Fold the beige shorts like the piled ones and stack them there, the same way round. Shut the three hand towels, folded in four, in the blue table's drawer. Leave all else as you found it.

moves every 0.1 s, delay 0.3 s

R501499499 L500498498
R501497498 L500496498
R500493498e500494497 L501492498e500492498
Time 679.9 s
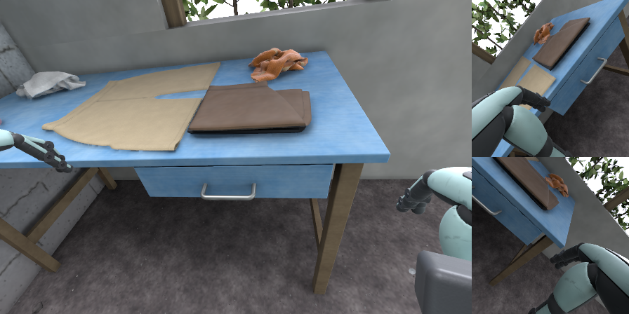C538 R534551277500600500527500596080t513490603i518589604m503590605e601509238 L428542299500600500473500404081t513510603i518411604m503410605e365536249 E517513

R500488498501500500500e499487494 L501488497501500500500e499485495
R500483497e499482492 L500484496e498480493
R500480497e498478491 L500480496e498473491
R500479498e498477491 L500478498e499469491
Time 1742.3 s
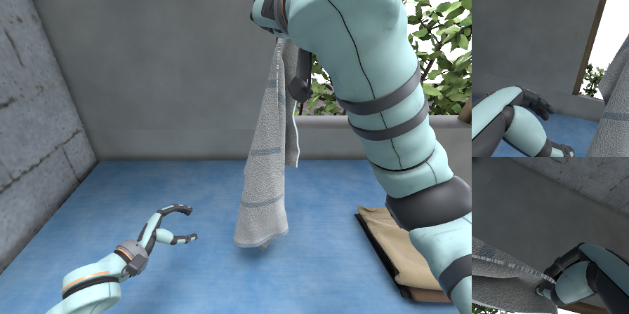C532 R518504353547531583421471555000t515532604i518543604m503539605e562551304 L473599335586535538530524408050t512492605i518429605m503429605e404622242 E500526

R500498497498502490500 L503512493494498495500
R500498498499502490500 L503511493494497495500
R499497498499501490500 L504511492494497495500
R500497498498501491500 L504511492495498495500
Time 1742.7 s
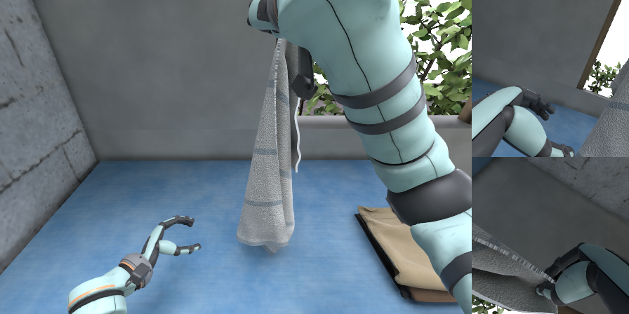C532 R518504353552525581419484557000t515532604i518543604m503539605e561548304 L474605333587532538536513408050t512492605i518429605m503429605e409625236 E500526

R500498498499501493500 L503508494496499496500
R500499498500500495500 L502504496497499498500
L501502498
R501498498
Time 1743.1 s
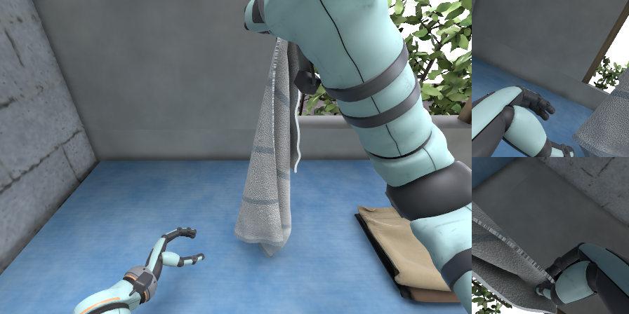C532 R517504353557519580419498559000t515532604i518543604m503539605e560546304 L475610330588528539540503408050t512492605i518429605m503429605e414627231 E500526

L500498499500500500500
hold
hold
hold
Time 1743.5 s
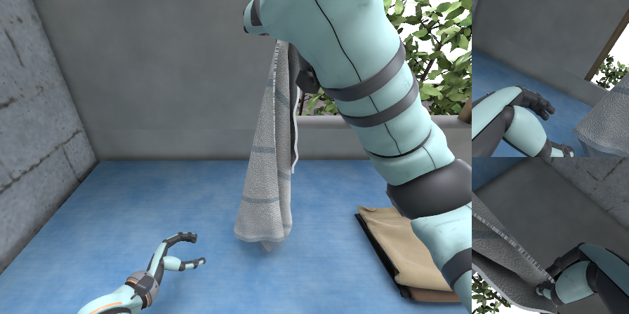C532 R517504352558517580419500559000t515532604i518543604m503539605e560546304 L476611329588528539540500409050t512492605i518429605m503429605e414628230 E500526

hold
hold
hold
hold
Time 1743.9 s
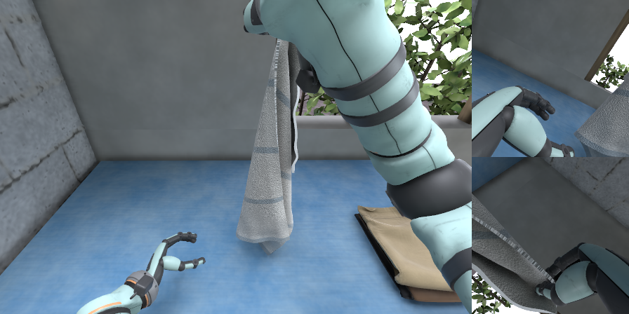C532 R517503352558517580419500559000t515532604i518543604m503539605e560546304 L476611329588528539540500409050t512492605i518429605m503429605e414628230 E500526

hold
hold
hold
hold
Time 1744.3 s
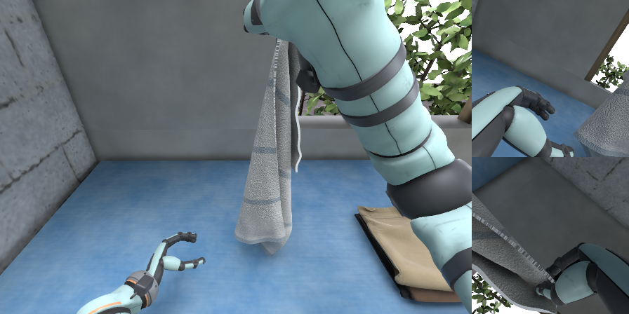C532 R517503352558517580419500559000t515532604i518543604m503539605e560546304 L476611329588528539540500409050t512492605i518429605m503429605e414628230 E500526

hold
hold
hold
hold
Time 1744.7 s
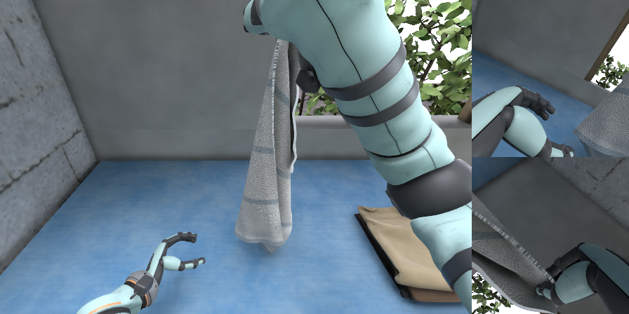C532 R517503352558517580419500559000t515532604i518543604m503539605e560546304 L476611329588528539540500409050t512492605i518429605m503429605e414628230 E500526

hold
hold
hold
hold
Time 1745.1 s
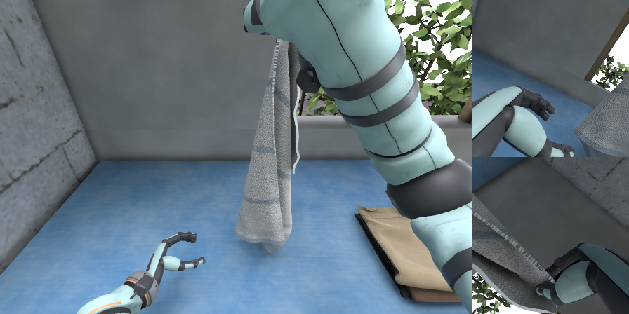C532 R517503352558517580419500559000t515532604i518543604m503539605e560546304 L476611329588528539540500409050t512492605i518429605m503429605e414628230 E500526

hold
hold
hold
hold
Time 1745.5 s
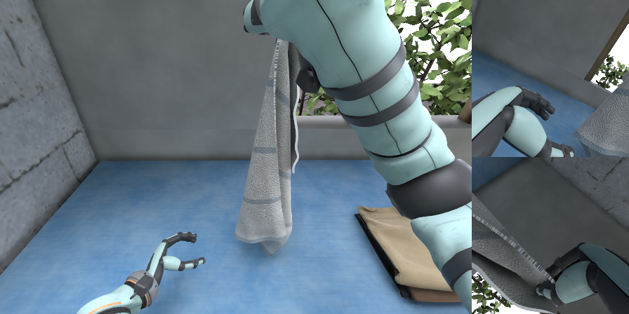C532 R517503352558517580419500559000t515532604i518543604m503539605e560546304 L476611329588528539540500409050t512492605i518429605m503429605e414628230 E500526

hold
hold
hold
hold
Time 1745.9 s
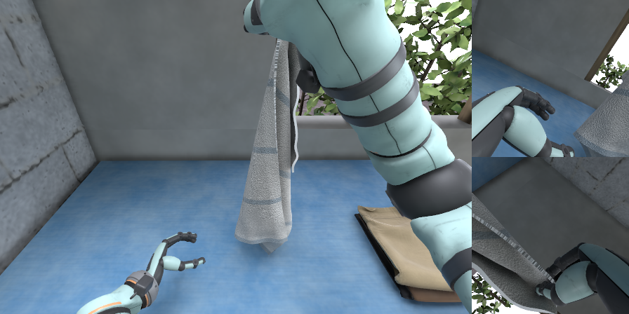C532 R517503352558517580419500559000t515532604i518543604m503539605e560546304 L476611329588528539540500409050t512492605i518429605m503429605e414628230 E500526

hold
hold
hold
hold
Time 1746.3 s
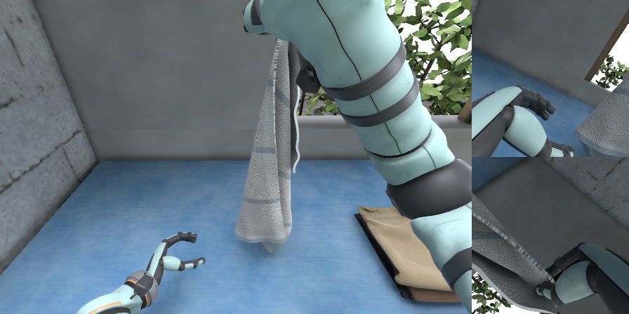C532 R517503352558517580419500559000t515532604i518543604m503539605e560546304 L476611329588528539540500409050t512492605i518429605m503429605e414628230 E500526

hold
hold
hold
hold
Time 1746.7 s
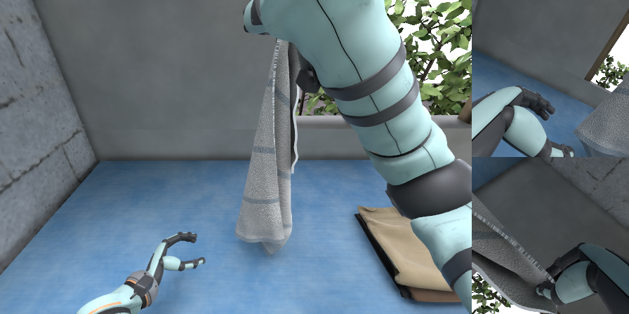C532 R517503352558517580419500559000t515532604i518543604m503539605e560546304 L476611329588528539540500409050t512492605i518429605m503429605e414628230 E500526

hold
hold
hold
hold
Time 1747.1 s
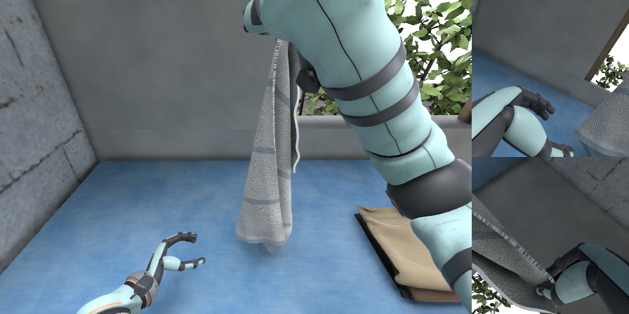C532 R517503352558517580419500559000t515532604i518543604m503539605e560546304 L476611329588528539540500409050t512492605i518429605m503429605e414628230 E500526

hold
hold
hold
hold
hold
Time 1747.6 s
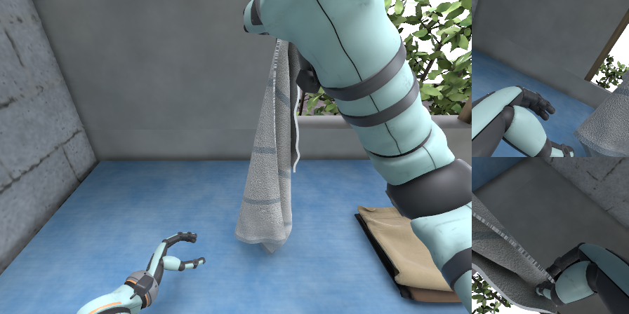C532 R517503352558517580419500559000t515532604i518543604m503539605e560546304 L476611329588528539540500409050t512492605i518429605m503429605e414628230 E500526

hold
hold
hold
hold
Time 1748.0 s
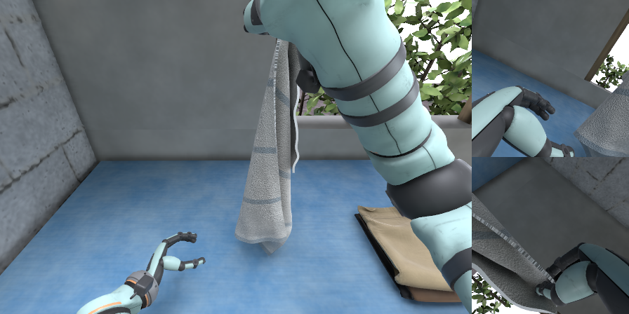C532 R517503352558517580419500559000t515532604i518543604m503539605e560546304 L476611329588528539540500409050t512492605i518429605m503429605e414628230 E500526

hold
R501498498 L501498499
R501492497e500494499 L501493499e504497500
R501484496e498487496 L500484498e509490498
R500477496e496482494 L500477498501500500500e511483496
R500472496e496479493 L501473498e512480498
R501473497e497479494 L501473498e510480499
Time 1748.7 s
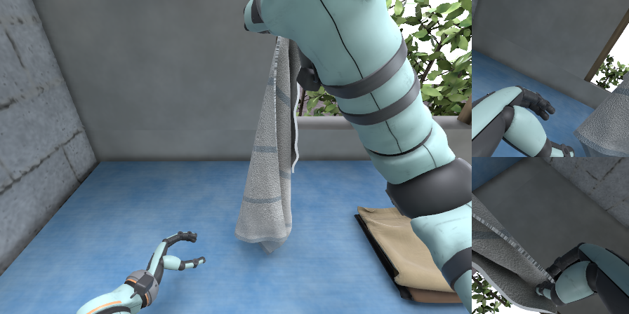C532 R517503353558517580419500559000t515532604i518543604m503539605e560545304 L476610330588528539540500409050t512492605i518429605m503429605e416628231 E500526

R501478499e499482494 L500478499e507480499
R501481501e499483495 L501480500e506480499
R500480501e499483495 L501480500e506480499
R500481500e499483495 L500481499e505480498
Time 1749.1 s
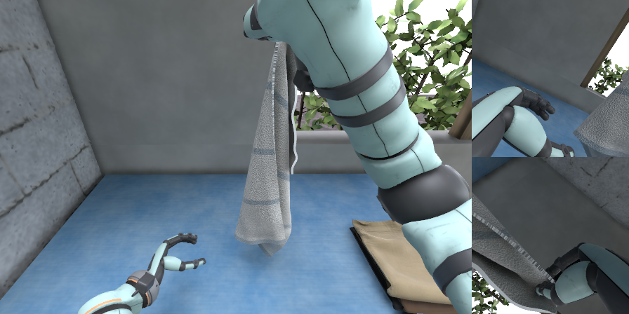C529 R517502358558517580419500559000t515532604i518543604m503539605e558546307 L476610335588527539540501409050t512492605i518429605m503429605e421630235 E500526

R501482499e498485495 L500482499e505480498
R501483499e497487496 L500483499e506480497
R500489500e497492496 L500488499499500500500e505482496
Re497499498 L501496499e504491498
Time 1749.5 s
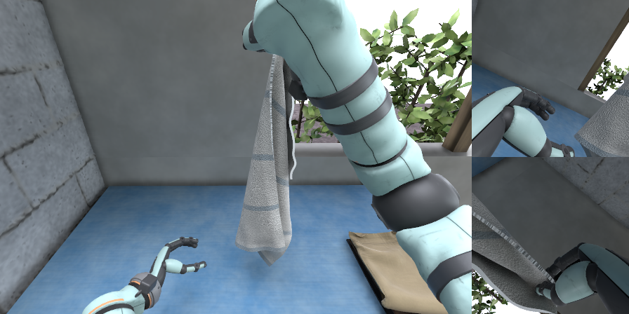C528 R518504362558517580419500559000t515532604i518543604m503539605e557549308 L476612339588527539540501409050t512492605i518429605m503429605e423631238 E500526

R501500500
hold
L500497500
hold
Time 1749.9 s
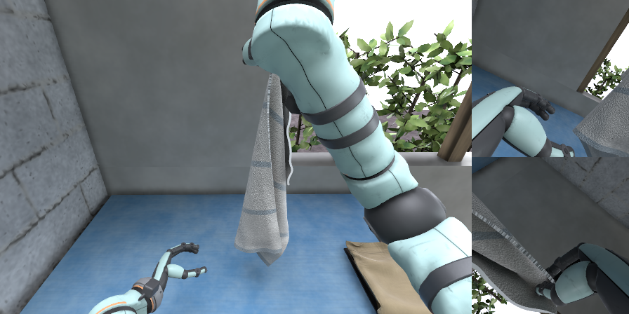C527 R518507364558517580419500559000t515532604i518543604m503539605e556553309 L476615341588528539540500409050t512492605i518429605m503429605e425632238 E500526

hold
R499498498500502500500 L500499497500499500500
R497500500500504500500 L500501497500498500500t500501500i500499500m500499500e501500497
R496501502499505500500 L500502497501496500500e501501496
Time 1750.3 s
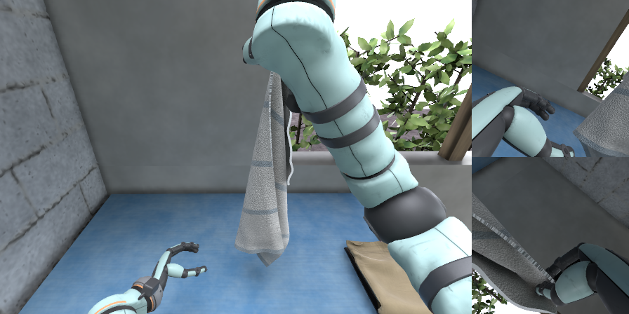C527 R518507364558517580419500559000t515532604i518543604m503539605e556552309 L476614341588528539540500409050t512492605i518429605m503429605e425632238 E500526

R495502503499507501500 L500503497501495500500e504501494
R493503503500507501500 L501503496500495500500i500499500
R494503502500507501500 L501503496500496500500t501501500m500499500e508501492
R495503502499508501500 L501504496500496500500e505501493
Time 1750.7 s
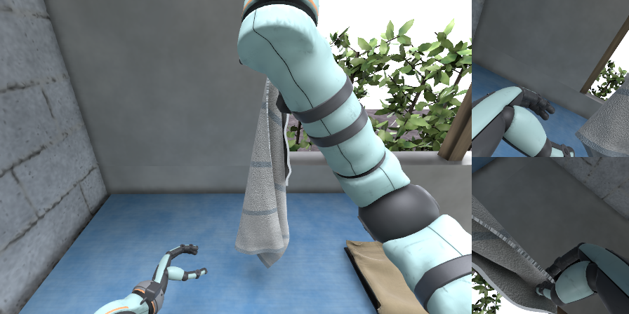C527 R516508365564519575424500565000t515532604i518543604m503539605e552551309 L475616340586528544545500411052t512493605i518429605m503428605e426632235 E500526

R494503502499508501500 L500504496500495500500i500499500m500499500e506501493
R494503503500507500500 L500504496500495500500e508501492
R494503503500507500500 L501503496500495500500t500501500i500499500m500499500e509501493
R494503503500507501500 L501503496500495500500e509501493
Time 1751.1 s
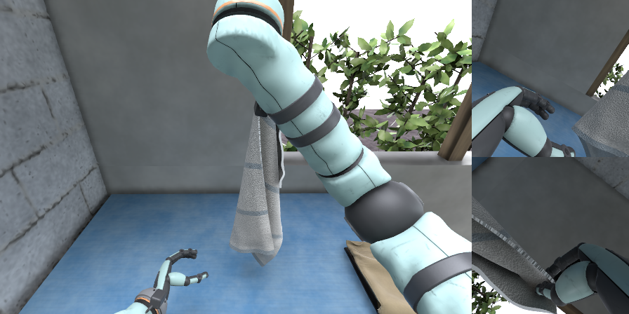C527 R513511367572520566432500573000t515532604i518543604m503539605e547550309 L475618339582528550552500414053t513493605i518428605m503428605e429633232 E500526

R495503503500507501500 L501504496500495500500i500499500m500499500e509501492
R495502502499507501500 L501504496500495500500e509500493
R494503502499507501500 L500504496500495500500t500501500i500499500m500499500e509500493
R494503503500507501500 L501504496500496500500e510500493
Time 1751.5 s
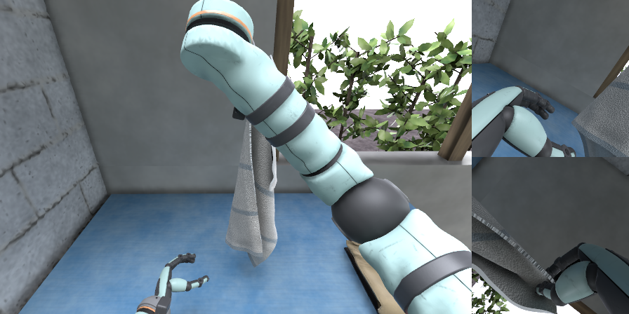C527 R511513369579521558441500581000t515532604i518543604m503539605e541549308 L475621338578527556558500418054t513494605i518427605m503427605e433633228 E500526

R495503503500507501500 L501504496500496500500t500502500i500499500m500499500e510500493
R495503503500507501500 L501504496500495500500e510499493
R495503503500507501500 L501504496501495500500i500499500m500499500e510499493
R494503503499507501500 L501504496501495500500e510499493
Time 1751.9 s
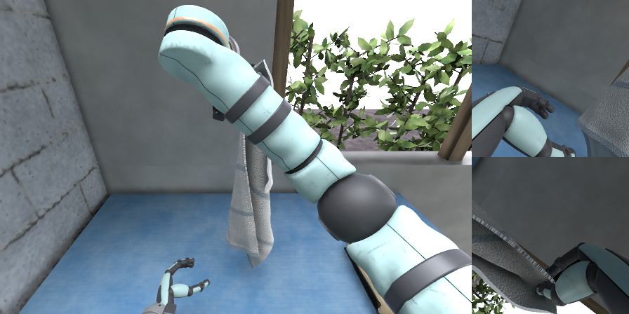C527 R508515371584523549450500587000t515532604i518543604m503538605e536546306 L475623337574528561563500423056t513495605i518426605m503426605e437633224 E500526

R494503503499507501500 L501504496500495500500i500499500m500499500e511499494
R494503503500507501500 L501503496500495500500e511498494
R496503502500507500500 L501503497500496500500e510498495
R498501500500504500500e496487496 L501502498500498500500e506499497
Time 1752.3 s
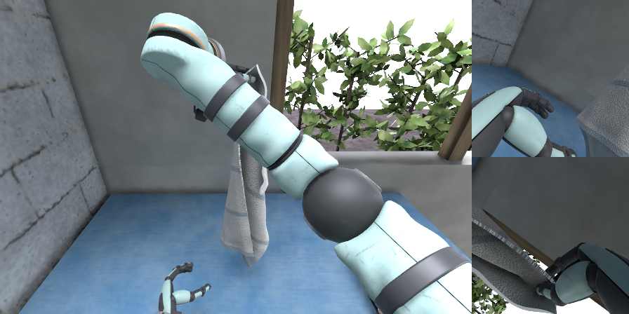C527 R505517373589524538461500592000t515532604i518543604m503538605e529542304 L475625336569527567569500428058t513496605i518425605m503425605e441632221 E500526

Re506485500 L501500498500499500500e502500500
Re510484501 Le500500501
Re510483500 L501498499
Re508483499 Lt500501500i500499500m500499500
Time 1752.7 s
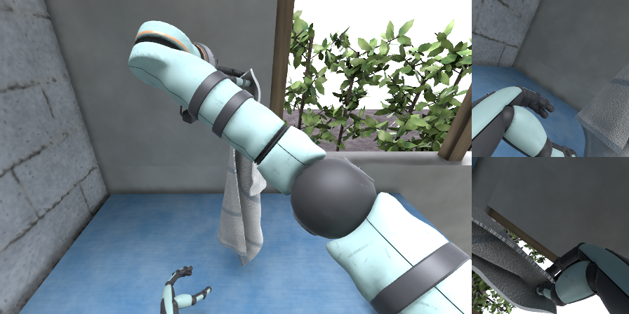C527 R504518374592524532467500594000t515532604i518543604m503538605e527537302 L475627335567527569572500431058t513496605i518425605m503425605e444632219 E500526

R499500500499502501500e497484494 L500500498500499500500
R496502502499505501500e483487488 L500502497500497500500
R495501501500505501500 L500503497500496500500e508499496
R497500500500504501500 L500502497500497500500e503500498
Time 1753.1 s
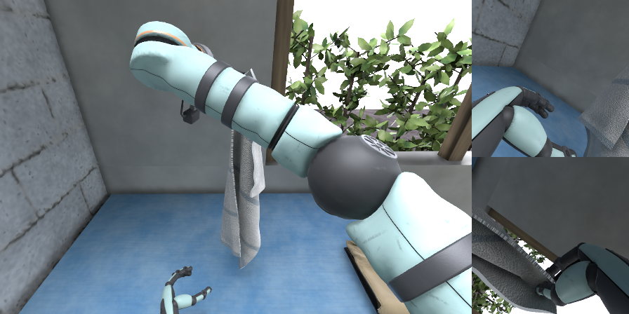C527 R504519374592524531468500595000t515532604i518543604m503538605e528530301 L475627335566527570573500431059t513496605i518424605m503424605e444632219 E500526

Le501500500
R501499499500501501500
hold
hold
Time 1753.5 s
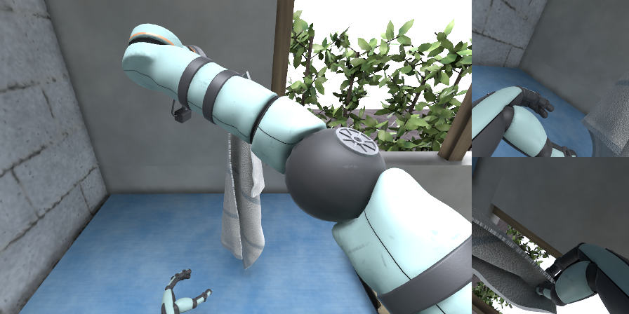C527 R503520375593525525474500597000t515532604i518543604m503538605e522528297 L475629335563527573575500434060t513497605i518424605m503424605e447631217 E500526

hold
hold
hold
hold
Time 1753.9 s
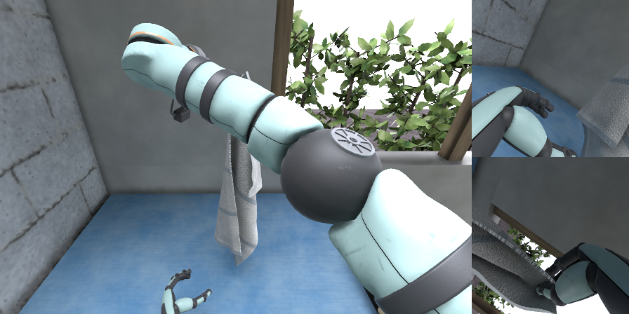C527 R502520375593526525475500597000t515532604i518543604m503538605e520527296 L475629335563527573575500434060t513497605i518424605m503424605e447631217 E500526

R502498497
hold
hold
hold
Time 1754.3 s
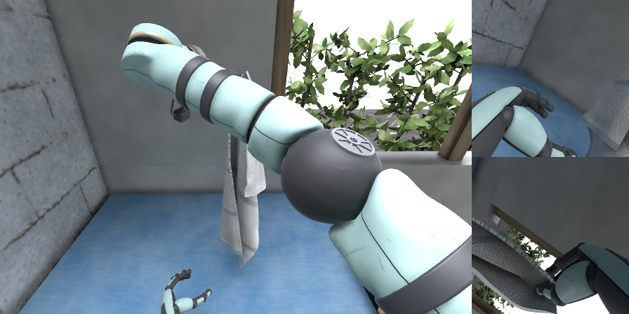C527 R502520375593526525474500597000t515532604i518543604m503538605e521528297 L475629335563527573575500434060t513497605i518424605m503424605e447631217 E500526

L501499499
hold
hold
hold
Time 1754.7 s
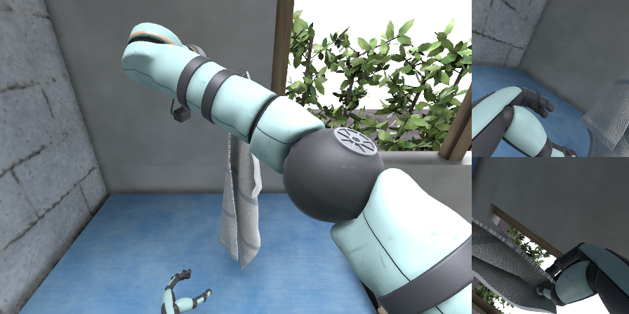C527 R503520375593526525474500597000t515532604i518543604m503538605e521528297 L475629335563527573575500434060t513497605i518424605m503424605e447631217 E500526

hold
hold
hold
hold
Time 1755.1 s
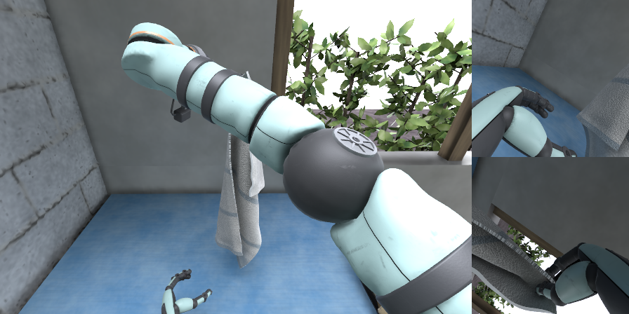C527 R503520375593526525474500597000t515532604i518543604m503538605e521528297 L475629335563527573575500434060t513497605i518424605m503424605e447631217 E500526

hold
hold
hold
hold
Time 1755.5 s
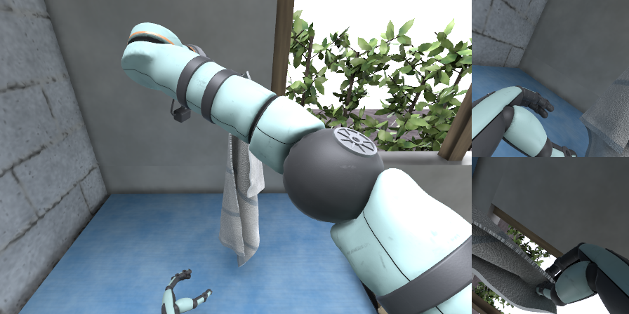C527 R503520375593526525474500597000t515532604i518543604m503538605e521528297 L475629335563527573575500434060t513497605i518424605m503424605e447631217 E500526

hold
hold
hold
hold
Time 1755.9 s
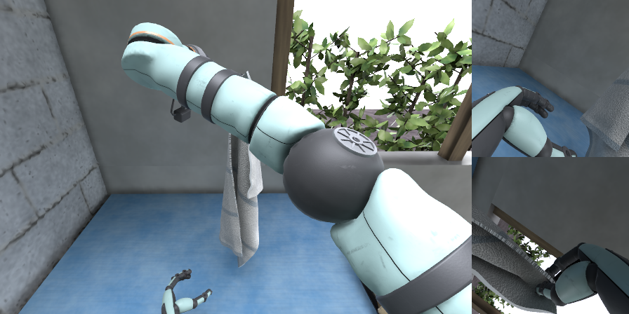C527 R503520375593526525474500597000t515532604i518543604m503538605e521528297 L475629335563527573575500434060t513497605i518424605m503424605e447631217 E500526

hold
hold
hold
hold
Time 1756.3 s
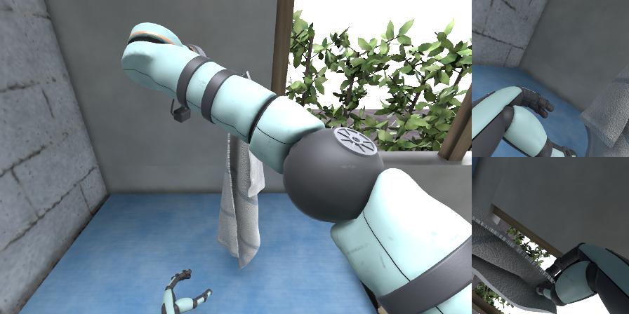C527 R503520375593526525474500597000t515532604i518543604m503538605e521528297 L475629335563527573575500434060t513497605i518424605m503424605e447631217 E500526

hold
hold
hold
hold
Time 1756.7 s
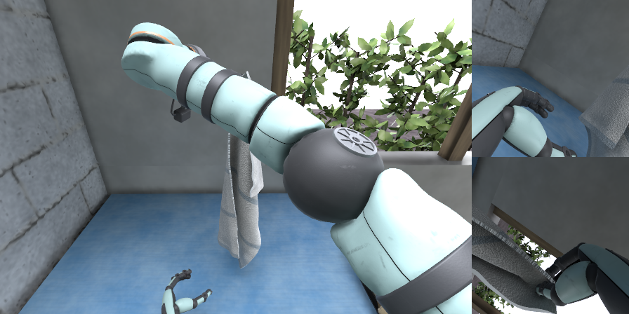C527 R503520375593526525474500597000t515532604i518543604m503538605e521528297 L475629335563527573575500434060t513497605i518424605m503424605e447631217 E500526

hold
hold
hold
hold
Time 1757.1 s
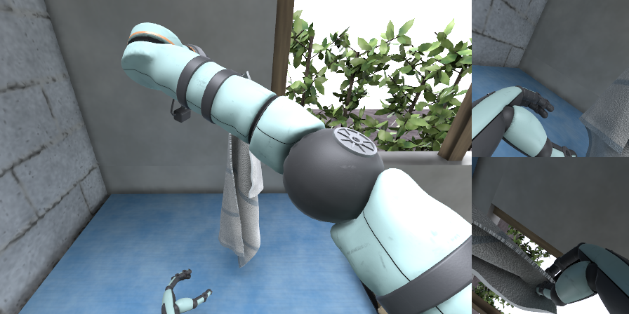C527 R503520375593526525474500597000t515532604i518543604m503538605e521528297 L475629335563527573575500434060t513497605i518424605m503424605e447631217 E500526

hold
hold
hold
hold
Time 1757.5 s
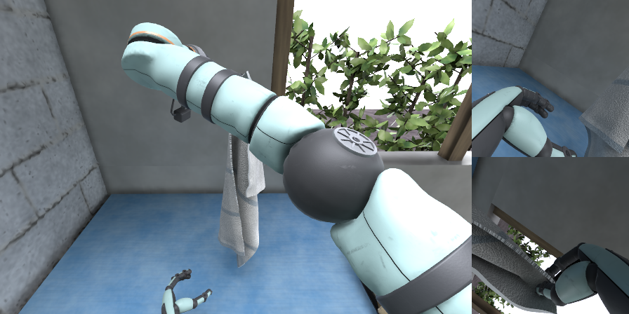C527 R503520375593526525474500597000t515532604i518543604m503538605e521528297 L475629335563527573575500434060t513497605i518424605m503424605e447631217 E500526

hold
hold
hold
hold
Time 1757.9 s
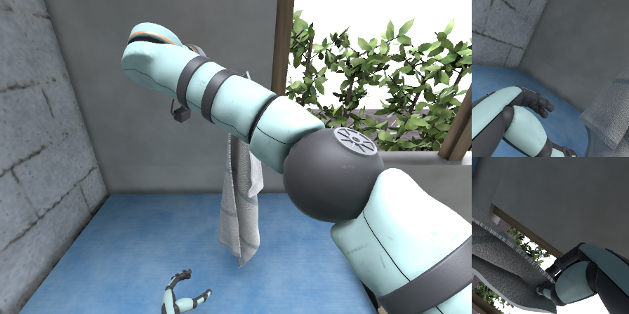C527 R503520375593526525474500597000t515532604i518543604m503538605e521528297 L475629335563527573575500434060t513497605i518424605m503424605e447631217 E500526

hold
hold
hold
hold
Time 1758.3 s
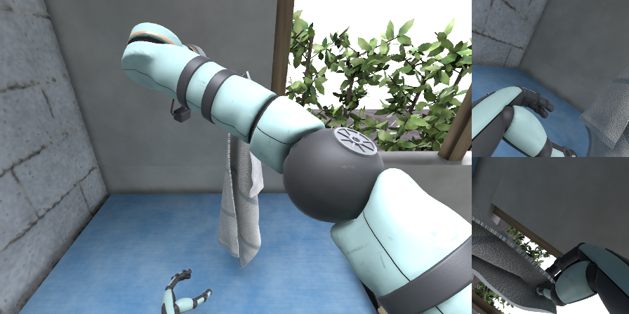C527 R503520375593526525474500597000t515532604i518543604m503538605e521528297 L475629335563527573575500434060t513497605i518424605m503424605e447631217 E500526

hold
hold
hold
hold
